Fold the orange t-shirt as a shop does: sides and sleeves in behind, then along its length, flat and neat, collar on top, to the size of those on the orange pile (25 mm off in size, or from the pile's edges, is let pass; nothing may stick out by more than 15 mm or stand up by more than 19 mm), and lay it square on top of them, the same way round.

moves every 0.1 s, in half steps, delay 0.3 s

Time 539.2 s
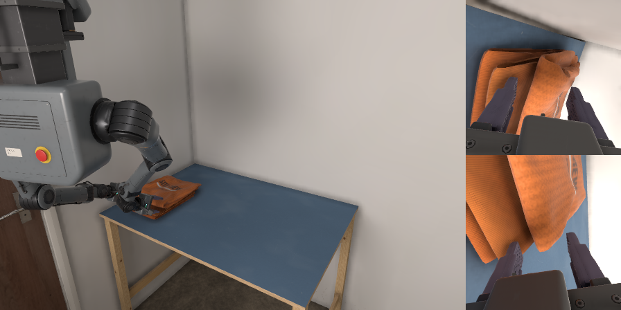C522 R403706601548548574527412540059e425612530 L355705633539548579520412544066e314642509

hold
hold
R499514482 L488516488
R497516480 L486518486
R497516478 L485518484
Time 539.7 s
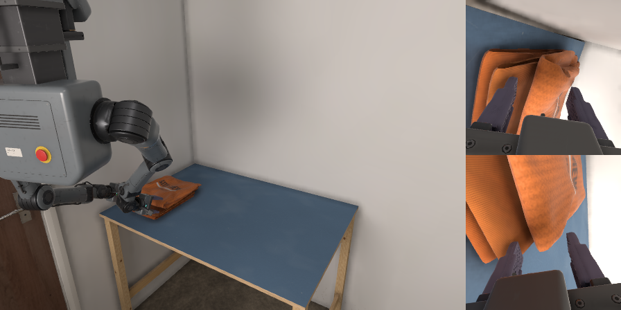C522 R403706601548548574527412540059e425612530 L354705632539548579520412543066e314642508

R494516477 L483518482
R494516473 L482518479
R492516473 L480518477
R494516475 L483518480
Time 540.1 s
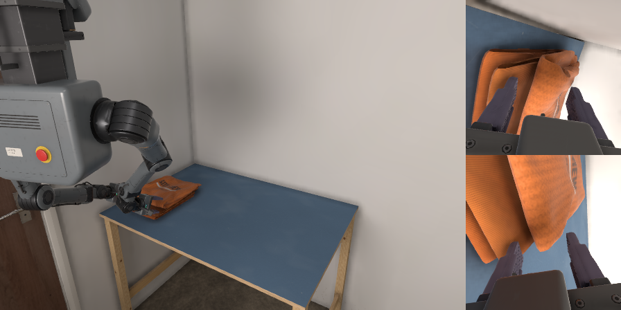C522 R403706601548548574527412540059e425612529 L354705632539547579520412543065e314642508

R492516475 L483518480
R492516473 L480518479
R492516473 L480518479
R494516477 L483516482
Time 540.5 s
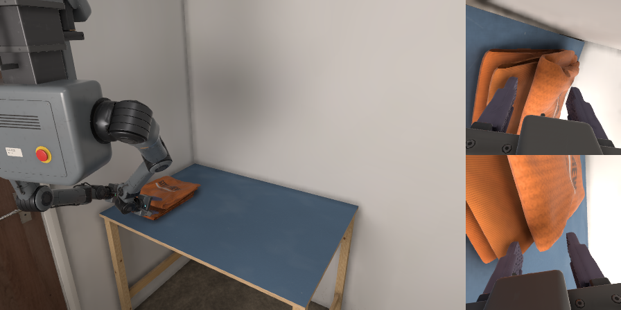C522 R402706599548548574526412540059e425613529 L353705630539548579520412543065e313642506

R494516477 L483518482
hold
hold
hold
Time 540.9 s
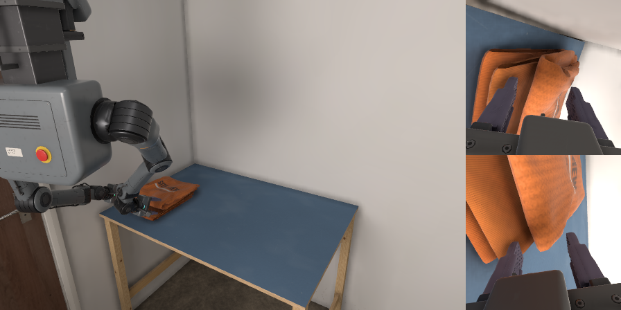C522 R401706598548548574526412540058e425613529 L353705629539547579520412543065e313643505

R497512480 L486514488
R497510482 L486512488
R497508484 L488508490
R500504490 L489506496
R503502493490500504500 L492504501493498505500
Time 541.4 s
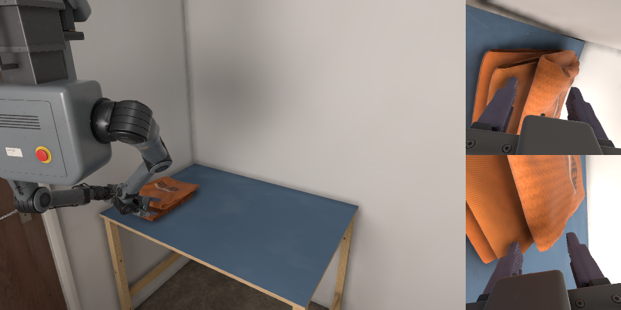C522 R401706598548548574527412540059e425613529 L352705629539548579520412543066e313643504

R504502497487500506500 L495502505489498508503
R505500503487500506500 L499502508487498508500
R503500506489500506500 L502502512489498508500
R503500508489500508500 L502502514489498506500
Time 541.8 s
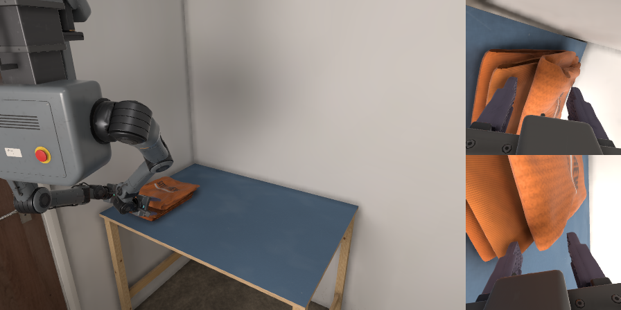C522 R401706597547552572528414544060e428612530 L352705629537551577522414547067e313643505

R502502510489500508500 L504504514489500506500
R504502510489500506500 L506504515489500506500
R503502508489500506500 L506506515489500506500
R505504505491500506500 L506506511491498506500
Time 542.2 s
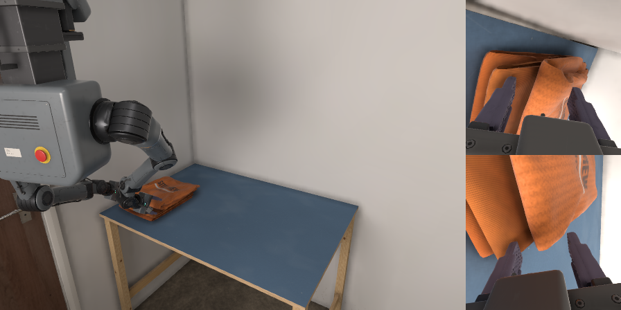C522 R402706598543561567533420551061e432610531 L352706631534560572525420555069e315642509

R503506506491500506500 L506506509491498506500
R503504504493500505500 L505506507492500503500
R503502504496500503500 L505506507496500503500
L503504504
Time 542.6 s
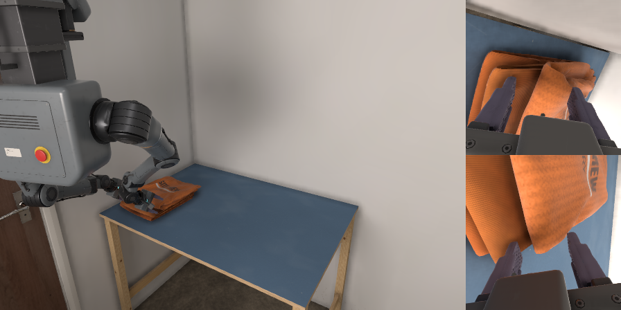C522 R402707600541567562536426557061e433609532 L353706634530568567529426561069e317640514

R500502498498500500500
hold
hold
hold
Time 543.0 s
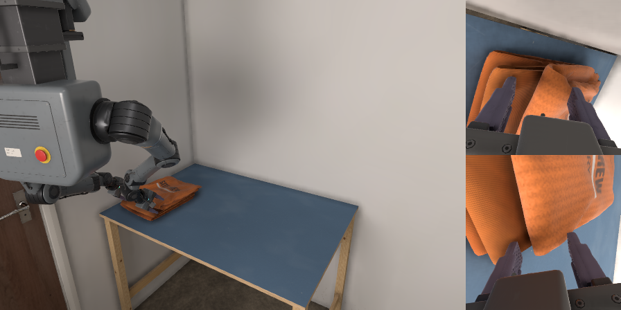C522 R403707600539570560537428559061e434609532 L353707635529570565530429564069e317640516

hold
hold
R502500500
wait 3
L502504498
L499504496
L499504492
L498504488
L498506486
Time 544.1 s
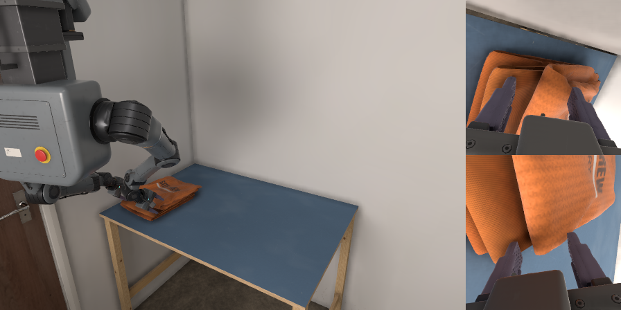C522 R403707600539570559537429559061e434609532 L353707635529570565530429563069e317640516

R500502498 L496506486
R500502498 L496504486
L495506485
L496506486
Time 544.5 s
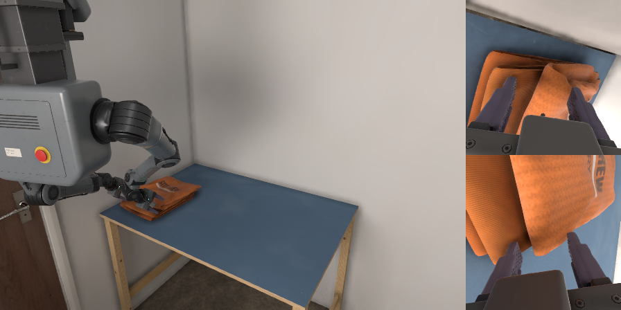C522 R403707600539570559537429559061e434609532 L353706634529570566530428563069e317640514

hold
L496504490
L499502492
L499500494
